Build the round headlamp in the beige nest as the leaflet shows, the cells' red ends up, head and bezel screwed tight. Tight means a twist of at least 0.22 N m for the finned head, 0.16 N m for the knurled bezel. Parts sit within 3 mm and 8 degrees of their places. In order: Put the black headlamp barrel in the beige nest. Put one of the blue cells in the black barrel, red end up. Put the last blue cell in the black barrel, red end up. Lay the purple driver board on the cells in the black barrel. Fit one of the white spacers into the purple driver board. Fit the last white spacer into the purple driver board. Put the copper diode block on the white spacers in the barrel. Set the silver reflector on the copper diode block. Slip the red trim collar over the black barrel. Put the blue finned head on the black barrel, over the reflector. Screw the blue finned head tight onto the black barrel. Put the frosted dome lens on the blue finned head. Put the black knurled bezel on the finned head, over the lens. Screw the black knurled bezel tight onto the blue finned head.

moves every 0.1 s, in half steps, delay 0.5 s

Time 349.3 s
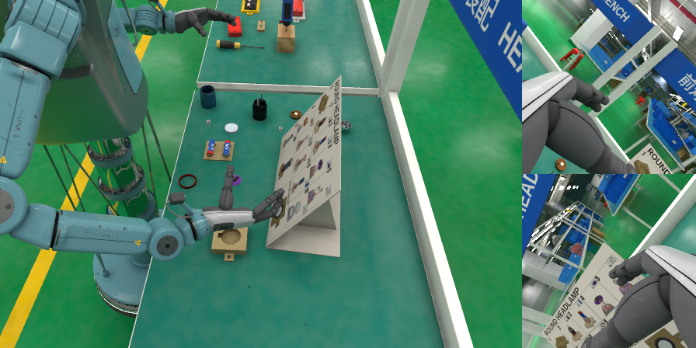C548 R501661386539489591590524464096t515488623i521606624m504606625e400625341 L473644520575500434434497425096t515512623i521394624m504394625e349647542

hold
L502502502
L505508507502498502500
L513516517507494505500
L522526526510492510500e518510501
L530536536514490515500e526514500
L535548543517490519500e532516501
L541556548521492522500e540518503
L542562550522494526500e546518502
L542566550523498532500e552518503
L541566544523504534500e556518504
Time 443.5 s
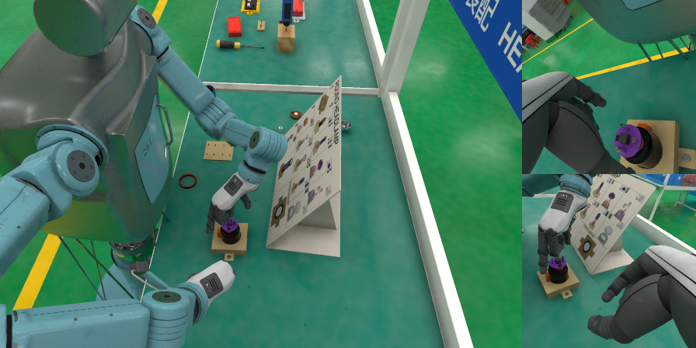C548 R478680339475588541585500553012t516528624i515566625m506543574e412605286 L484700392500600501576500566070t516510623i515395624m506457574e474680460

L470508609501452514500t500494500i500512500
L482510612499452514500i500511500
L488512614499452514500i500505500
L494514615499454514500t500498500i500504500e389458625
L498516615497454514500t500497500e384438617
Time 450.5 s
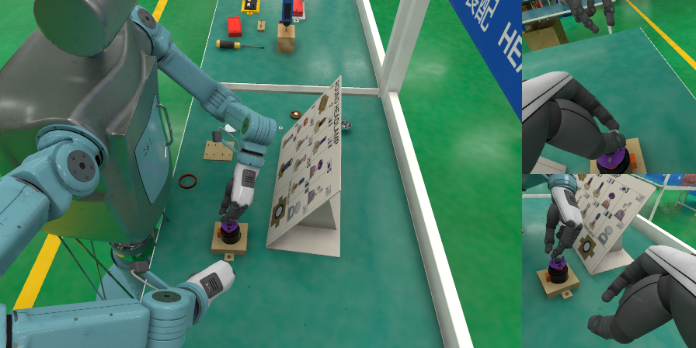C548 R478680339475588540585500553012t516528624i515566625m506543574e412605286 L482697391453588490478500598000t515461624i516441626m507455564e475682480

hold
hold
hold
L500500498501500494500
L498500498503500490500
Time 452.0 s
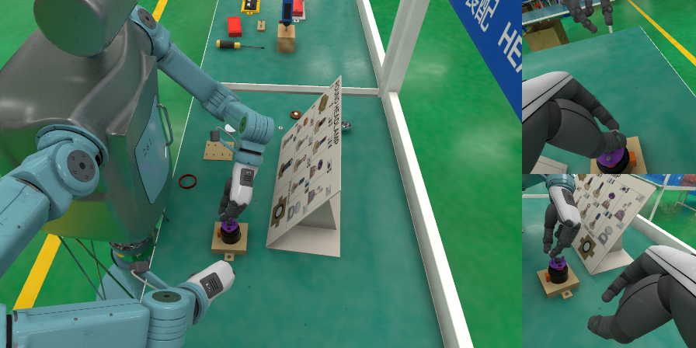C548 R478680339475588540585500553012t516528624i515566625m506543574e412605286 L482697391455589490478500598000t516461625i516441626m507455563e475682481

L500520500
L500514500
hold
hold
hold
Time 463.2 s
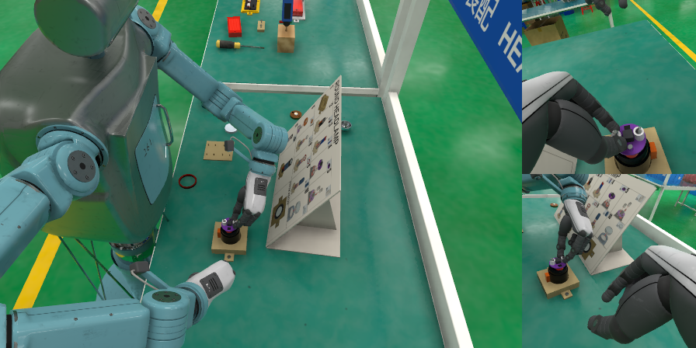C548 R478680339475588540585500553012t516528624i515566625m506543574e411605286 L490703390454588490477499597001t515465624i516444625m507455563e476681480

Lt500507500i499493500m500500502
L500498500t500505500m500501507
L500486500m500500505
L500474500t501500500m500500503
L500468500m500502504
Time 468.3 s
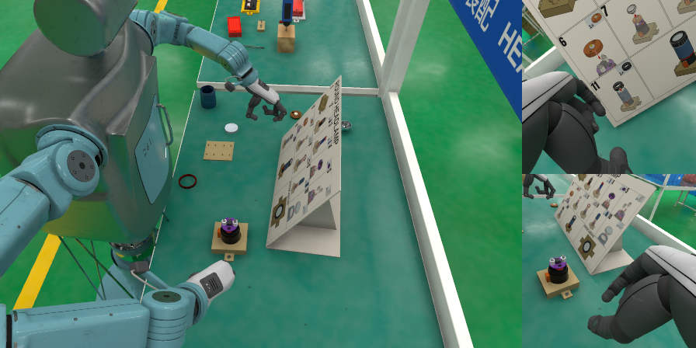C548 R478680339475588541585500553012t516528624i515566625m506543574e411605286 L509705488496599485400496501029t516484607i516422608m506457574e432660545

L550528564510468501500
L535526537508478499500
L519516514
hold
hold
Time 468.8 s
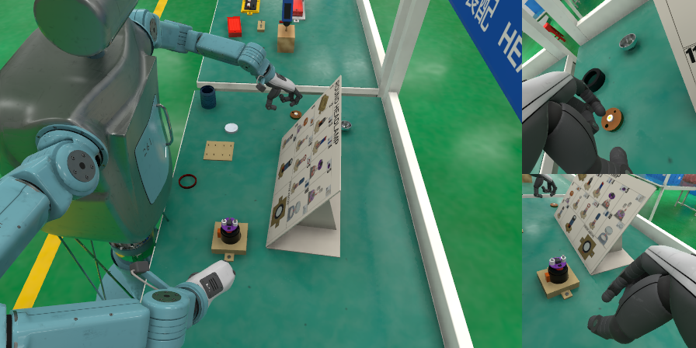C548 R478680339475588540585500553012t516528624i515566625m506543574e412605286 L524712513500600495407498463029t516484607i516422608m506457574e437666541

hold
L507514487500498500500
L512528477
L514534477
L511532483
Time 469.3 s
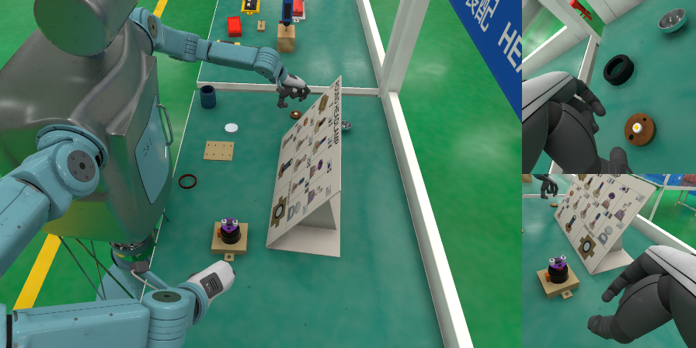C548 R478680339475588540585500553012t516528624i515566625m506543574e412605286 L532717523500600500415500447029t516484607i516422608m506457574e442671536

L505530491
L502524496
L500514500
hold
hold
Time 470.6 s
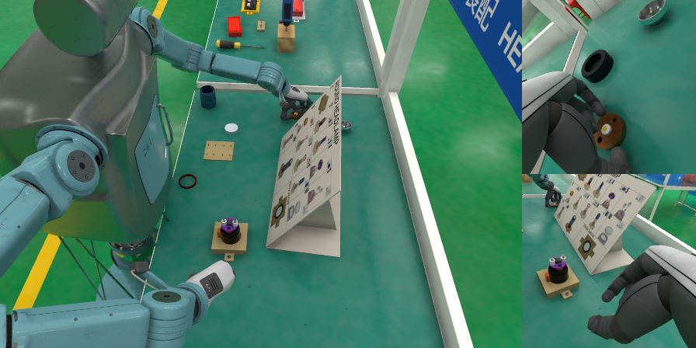C548 R478680339475588541585500553012t516528624i515566625m506543574e412605286 L535727519500600500415500447029t516484607i516422608m506457574e445676531

Lt500494499i501507498m501500497
Lt500492498i501508497
Lt500492498i501509498m500500497
Lt501491498m500500497
Lm500500497
Lm500500497
Lm500500497
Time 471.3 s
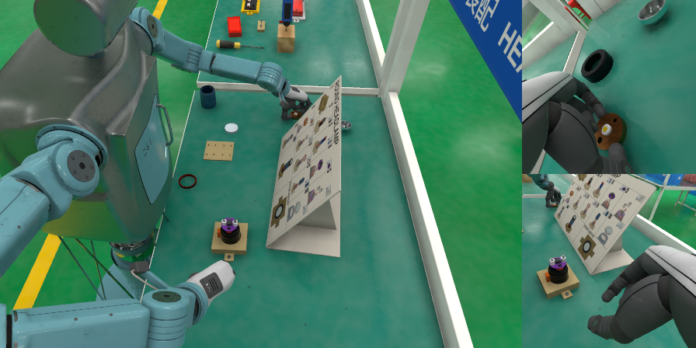C548 R478680339475588540585500553012t516528624i515566625m506543574e412605286 L535727519500600500415500447022t516480606i517428607m506457572e445676531

L500500500
L500494500m500500497
L498484498
L491466491500506500500
L478454482500516500500m500499499
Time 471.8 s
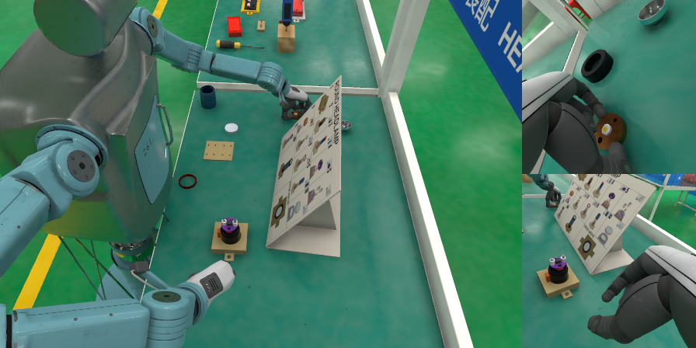C548 R478680339475588541585500553012t516528624i515566625m506543574e412605286 L535727519500600500415500447022t517479607i517428608m506457567e445676531

L457452466500530500500
L437454449500542500500
L426456436500550500500
L425458430500554500500
L431464424500554502500
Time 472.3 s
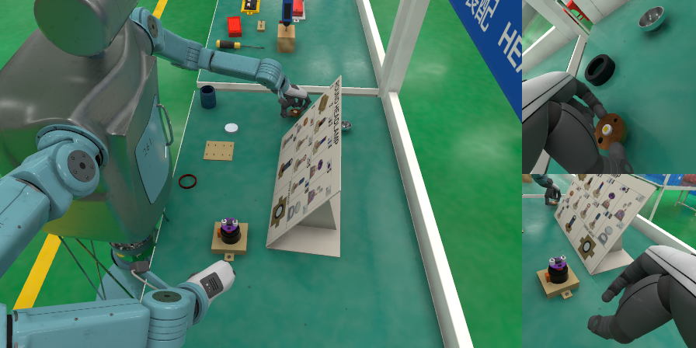C548 R478680339475588541585500553012t516528624i515566625m506543574e412605286 L534722517500600500414500449022t517479607i517428608m506457564e444675532

L436468419498554502500e489450529
L446474413498556502500
L451478406498556500500
L459480401498556500500
L465484399498556500500
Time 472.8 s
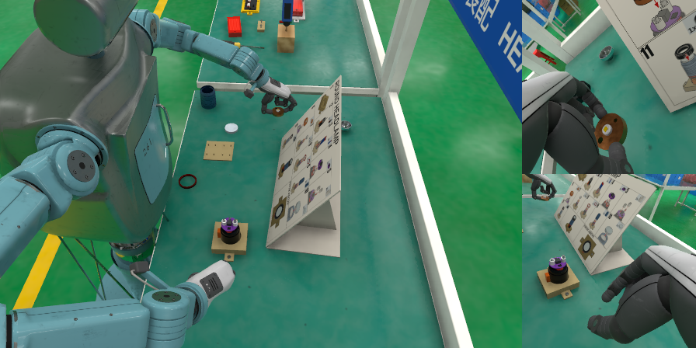C548 R478680339475588541585500553012t516528624i515566625m506543574e412605286 L517711503501600501401501488022t517479607i517428608m506456563e434664543

L471486396500556500500
L472488394500554500500
L476488392500554502500
L478490390498554502500
L480492389498554500500
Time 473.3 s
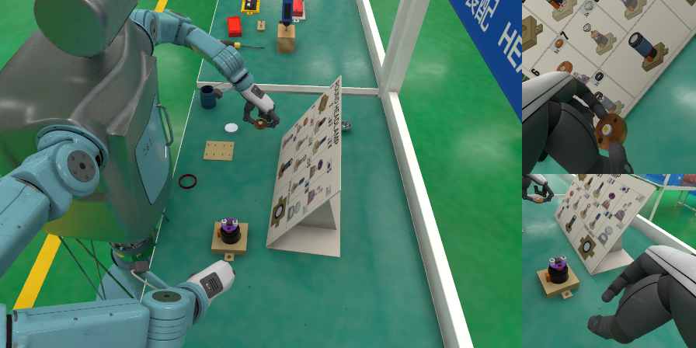C548 R478680339475588540585500553012t516528624i515566625m506543574e411605286 L504705479500600500407500537022t517479607i517428608m506456563e435659546

L480492389498554500500
L478492390500556500500
L478492390500556500500
L480492389500554500500
L480492387498554500500
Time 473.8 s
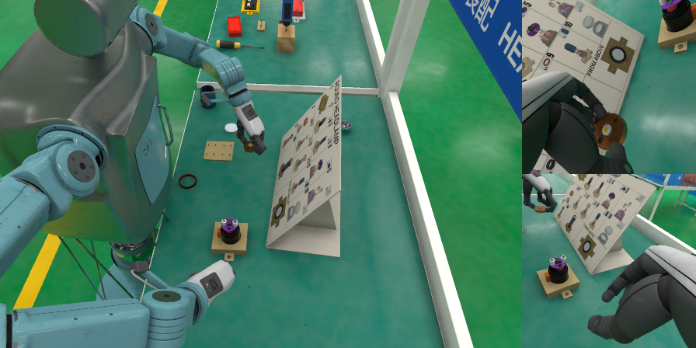C548 R478680339475588540585500553012t516528624i515566625m506543574e411605286 L497702450500600500436500577022t517479607i517428608m506456563e449672533

L478492390498554502500
L478492392498554502500
L481494397498550500500
L483498405500546498500
L486508429500534500500
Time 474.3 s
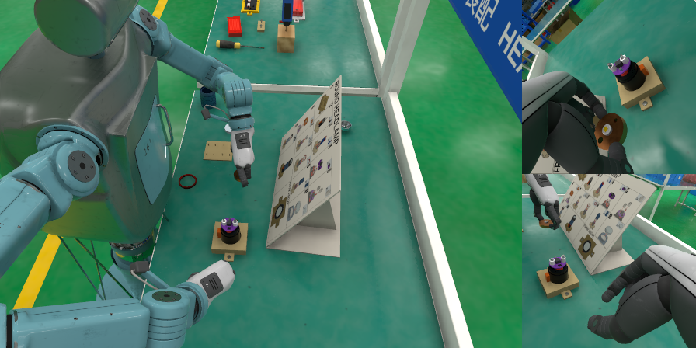C548 R478680339475588540585500553012t516528624i515566625m506543574e412605286 L491700421500600501482499598022t517479607i517428608m506456563e468679511

L490516455498522500500
L496514480498510500500
hold
hold
hold
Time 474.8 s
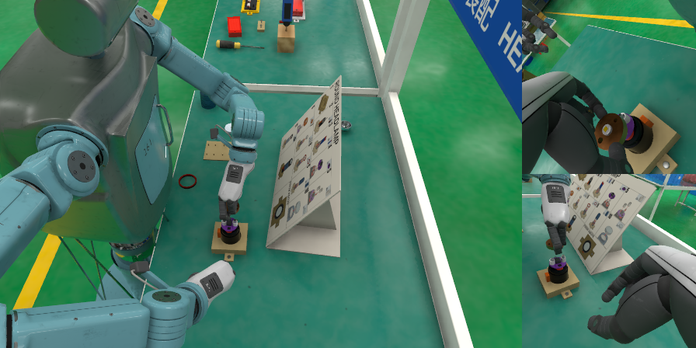C548 R478680339475588540585500553012t516528624i515566625m506543574e412605286 L486699394500600501527499596022t517479607i517428608m506456563e481676484

L500506500
L502514502
L502518502
L500516502
hold
L500502500
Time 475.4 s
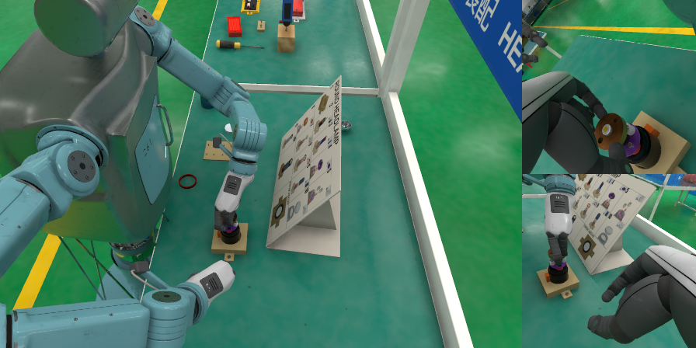C548 R478680339475588540585500553012t516528624i515566625m506543574e411605286 L485701390500600500534500594022t517479607i517428608m506456563e482676478

hold
hold
L500500500t500495499i501504499
Lt500501500i500501500
Li500499500
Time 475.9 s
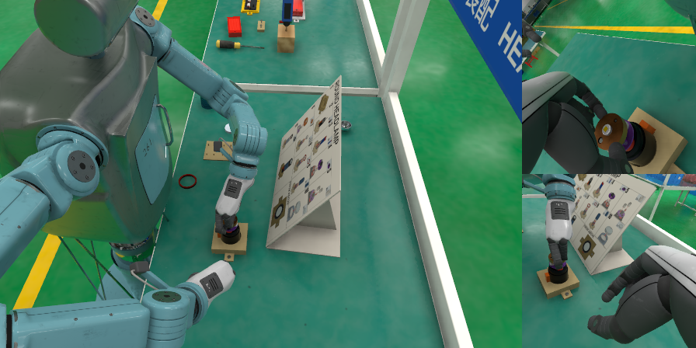C548 R478680339475588541585500553012t516528624i515566625m506543574e411605286 L486705391500600500534500594022t517479607i517428608m506456563e480677478

Lt500502500i500498500
Lt499502500i500498500
Lt499503500i500497500
Lt499504500i499496499
L500498500t500502500m500501504
L500488500m500500506
L500476500m500501507
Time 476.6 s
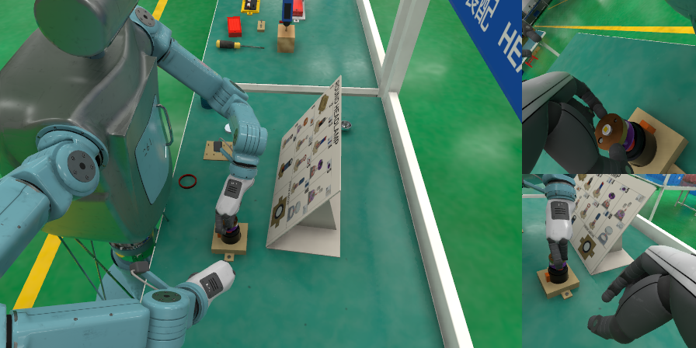C548 R478680339475588540585500553012t516528624i515566625m506543574e411605286 L486705390500600500534500594025t516481607i517426608m506456563e480677478

L500472500m500500506
L500474500m500500505
L500484500
hold
Lm500500501
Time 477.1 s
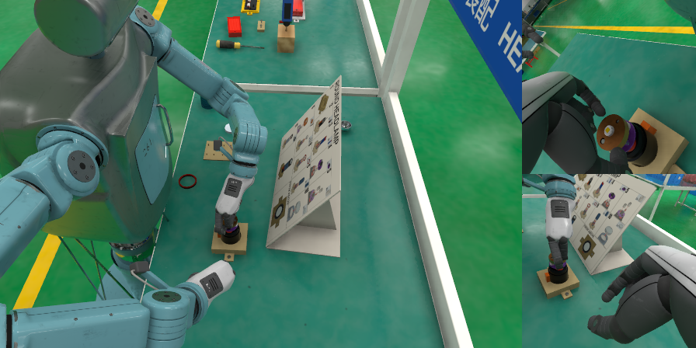C548 R478680339475588540585500553012t516528624i515566625m506543574e411605286 L486703391500600500534500594030t516484607i516422607m506456568e481677478

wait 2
Lt501500501i500500502
Lt502504508i499494510
Lt502513515i499483516
Lt498522515i500478514
Lt498523508i501483507
Lt499515502
Lt500506500i500495500
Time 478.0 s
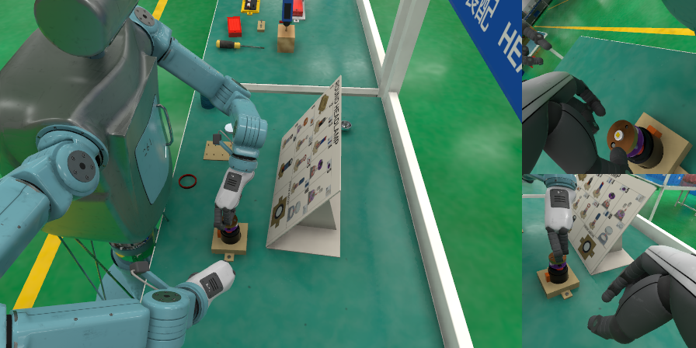C548 R478680339475588540585500553012t516528624i515566625m506543574e411605286 L486699391500600500534500594030t516484607i516422608m506457574e482675477

Lt500503499
hold
hold
Lt499501500
hold
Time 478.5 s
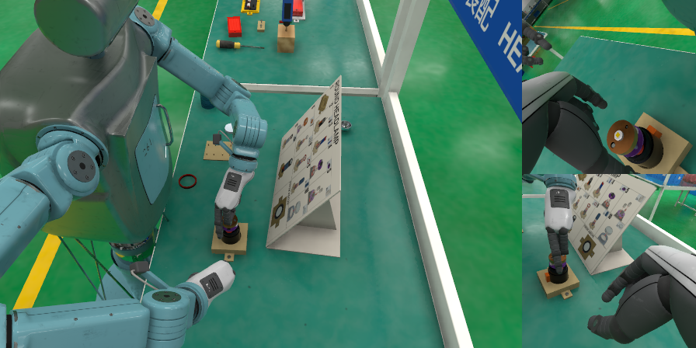C548 R478680339475588540585500553012t516528624i515566625m506543574e411605286 L486699391500600500534500594067t516509623i515398624m506457574e482675477

hold
hold
hold
hold
hold
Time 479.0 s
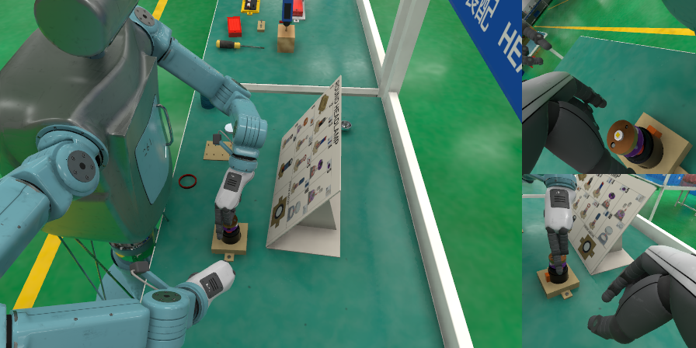C548 R478680339475588540585500553012t516528624i515566625m506543574e411605286 L486699391500600500534500594071t515512623i515396624m506457574e482675477

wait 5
L507474507502494502500t500492501i500505501
L513444515502486504500t500486501i500510501
L518418524501478506500t500485501i500513501
L521404530501474506500t500487500
L525396532501472506500t500495500i500508499e534450517
L525394532501472508500t500496500i500503500e540432524
L527396536501470508500t500498500i500503500e541418536
L530400539501470508500t500492500i500503500m500500499e533422537
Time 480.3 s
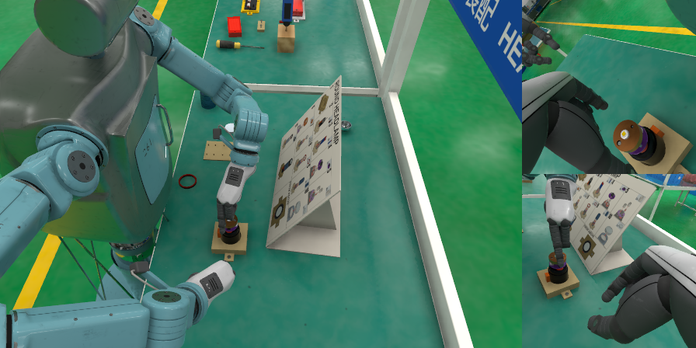C548 R478680339475588541585500553012t516528624i515566625m506543574e411605286 L487694392499600501529499596061t515505624i515401626m506457574e484673478

L534406547499470508500t500499500i500501500m500500501
L543414556499468508500t500495500i500504500m500500499
L550426568499466506500t500503500i500499500m500500501
L555436575499466506500t500502500
L560450581497466508500i500498500
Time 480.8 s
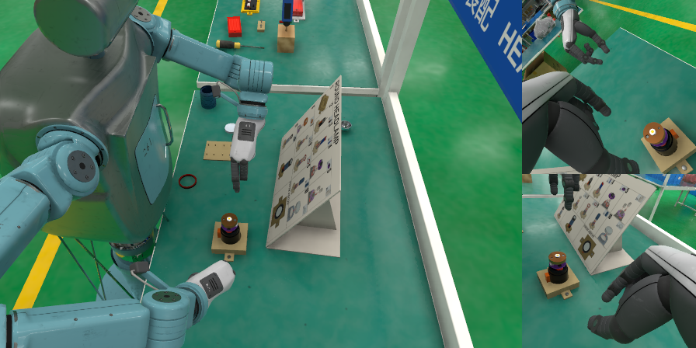C548 R478680339475588541585500553012t516528624i515566625m506543574e411605286 L493667400493600500504500600044t515493624i515413626m506457574e493658484

L564462585497466508500
L566476588497468506500
L566486590496470504500
L567494592496470504500
L567498592497470506500
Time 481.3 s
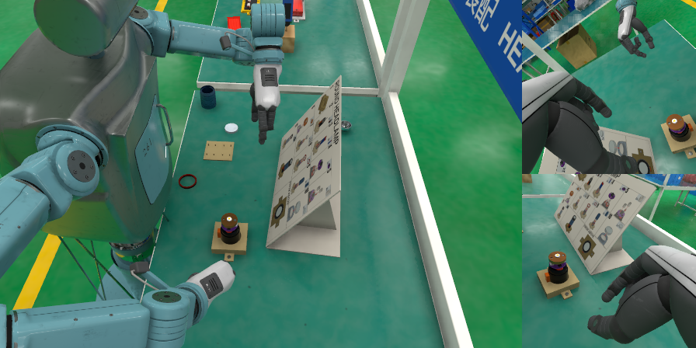C548 R478680339475588541585500553012t516528624i515566625m506543574e412605286 L504645416487599495474501597040t515491624i515415626m506457574e496645495

L567500592497472506500
L567500592496472504500
L567500592496472504500
L567502592498472504500
L567508592496470504500
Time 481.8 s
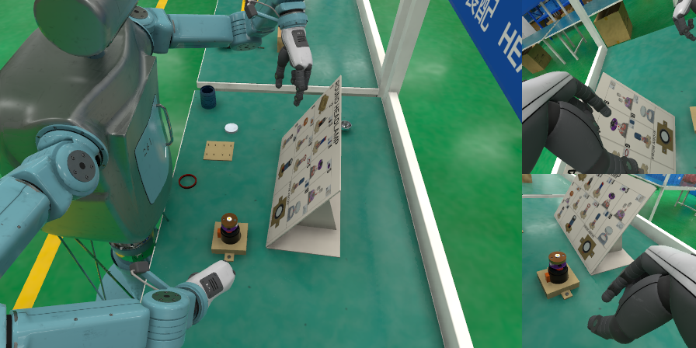C548 R478680339475588541585500553012t516528624i515566625m506543574e412605286 L521639439483598487448503585041t515492624i515414626m506457575e491642511

L564516591496468504500
L562526589496468504500
L560536587494466505500
L558552581494464503500
L553564576494464503500
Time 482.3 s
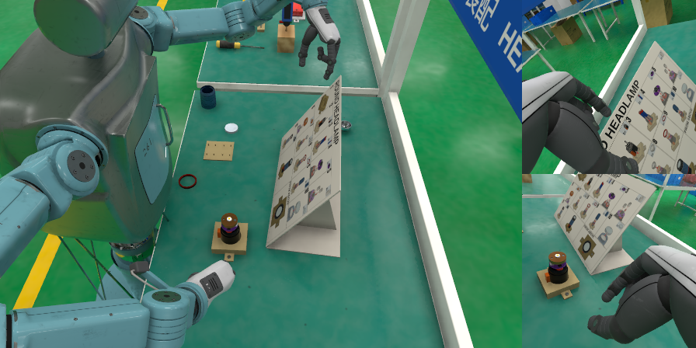C548 R478680339475588541585500553012t516528624i515566625m506543574e411605286 L539639463482596479427502569042t515492624i515414626m506457575e486640520

L546576566494466503500
L541586558494466501500
L535596549494466501500
L528600542494468501500
L523604534494470501500
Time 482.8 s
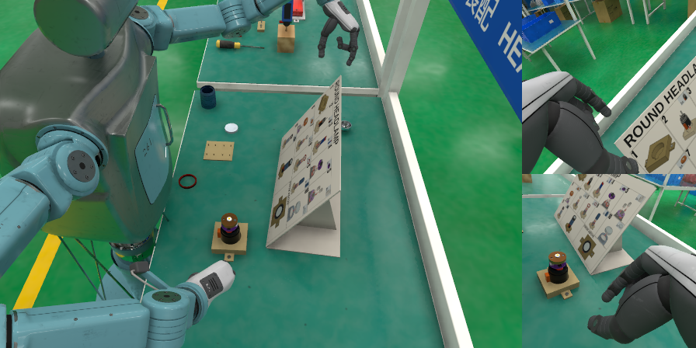C548 R478680339475588541585500553012t516528624i515566625m506543574e412605286 L555647486486594469410501544042t515492624i515414626m506457575e482641525

L521606530494470501500
L519608528494470501500
L517608529494472499500
L516608527494472499500
L518604522494472501500
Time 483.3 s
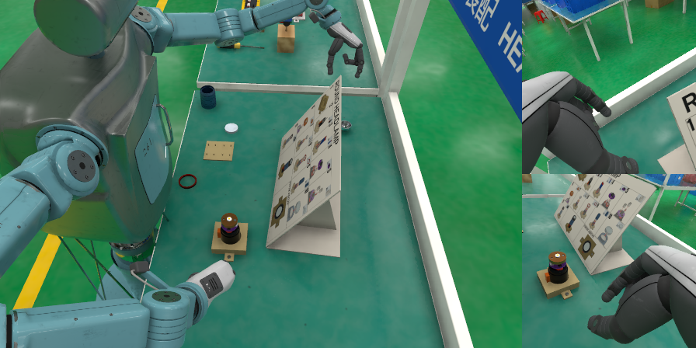C548 R478680339475588541585500553012t516528624i515566625m506543574e412605286 L566670500495592460401501515042t515492624i515414626m506457575e477650527

L515586513496478500500
L510562501498486500500
L506532497
hold
hold
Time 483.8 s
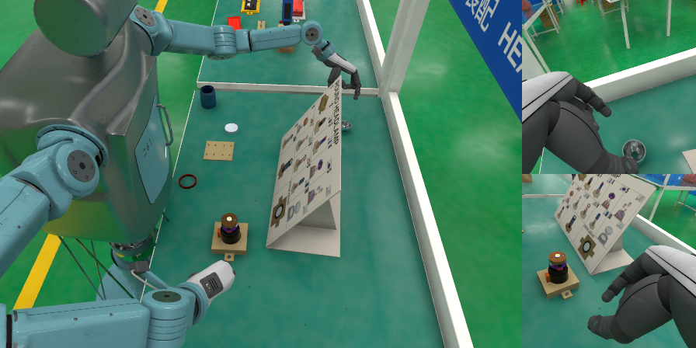C548 R478680339475588540585500553012t516528624i515566625m506543574e412605286 L571698508506589454401501489042t515492624i515414626m506457575e473662525

hold
L500500500
L500502498t500497500i500502500
L503512490t500495500i500504500
L504522480
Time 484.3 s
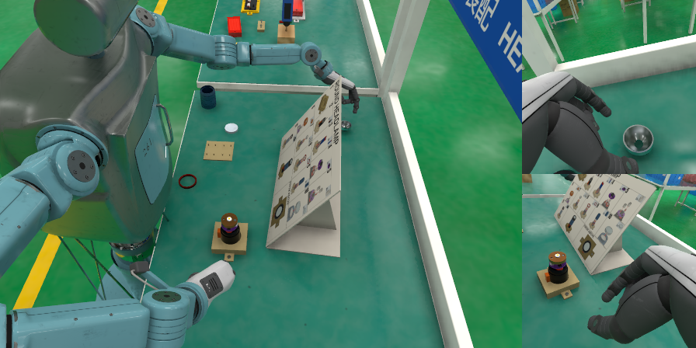C548 R478680339475588540585500553012t516528624i515566625m506543574e412605286 L574712509511588453403500478042t515492624i515414626m506457575e473666520

L506526475t500496500i500504500
L506528475t500497500i500504500
L504528482t500497500i500504500
L503524486t500497500i500505500
L501514492t500496500i499505500
Lt500496500i499505500
L500500500t500496500i500506500
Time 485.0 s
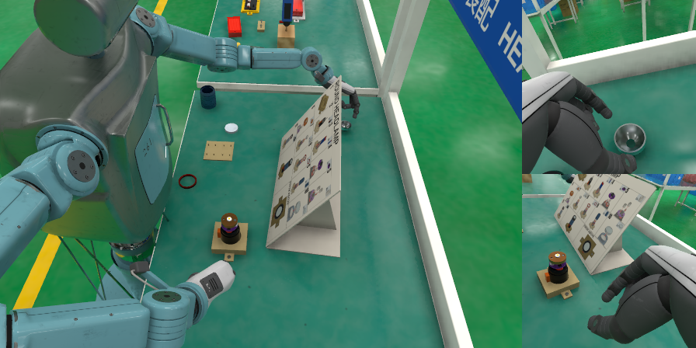C548 R478680339475588540585500553012t516528624i515566625m506543574e412605286 L575716506511588453403500478035t515487624i515418626m506457575e474667518

Lt500496500i500506500
Lt500496500i500507500
Lt500498499i500503499m500500499
Lt500493499i501508498m500500498
L500488500t501488498i502512497m500500497
